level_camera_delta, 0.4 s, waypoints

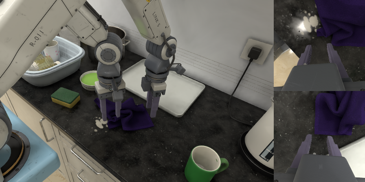R 81 479 481, 0 100 0, -27 0 96, 35. L -54 480 446, 0 100 0, 90 0 43, 35. Camera 561, 4 64 77, 100 -7 0

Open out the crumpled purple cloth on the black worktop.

R503555497 L499555503500500500492
